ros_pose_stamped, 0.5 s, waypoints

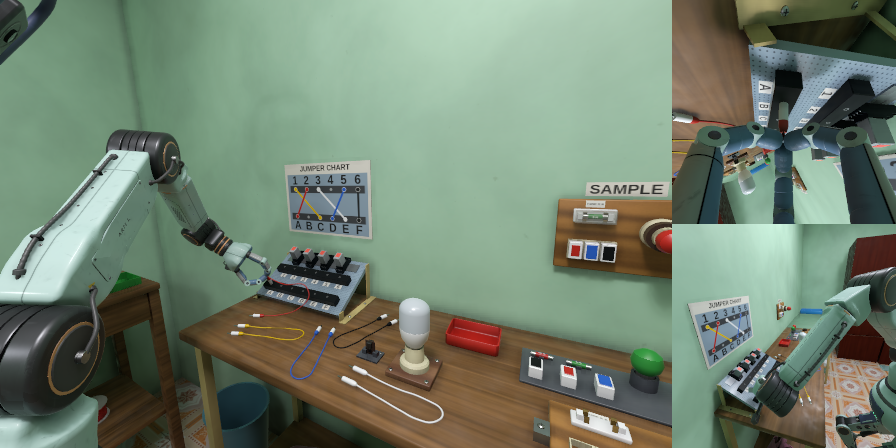R 535 195 89, 47 -61 -64, 66 -24 71, 3, tips 0 -11 132, 7 5 131, -8 4 132. Base. Camera -100 -491 418, 82 55 -19, 55 -84 -5
pose: {position: {x: 0.5345, y: 0.1954, z: 0.0895}, orientation: {x: 0.784, y: 0.451, z: 0.057, w: 0.423}}
gripper: {position: 0.0027}
thumb: {thumb_x: 0.0000, thumb_y: -0.0105, thumb_z: 0.1317}
index: {index_x: 0.0073, index_y: 0.0047, index_z: 0.1311}
middle: {middle_x: -0.0079, middle_y: 0.0041, middle_z: 0.1315}
base: {forward: 0.0000, left: 0.0000, turn_left: 0.000}

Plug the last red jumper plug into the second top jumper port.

pose: {position: {x: 0.5321, y: 0.1978, z: 0.0921}, orientation: {x: 0.784, y: 0.451, z: 0.057, w: 0.422}}
gripper: {position: 0.0182}
thumb: {thumb_x: 0.0000, thumb_y: -0.0169, thumb_z: 0.1325}
index: {index_x: 0.0146, index_y: 0.0089, index_z: 0.1328}
middle: {middle_x: -0.0147, middle_y: 0.0088, middle_z: 0.1323}
base: {forward: 0.0001, left: 0.0000, turn_left: 0.000}
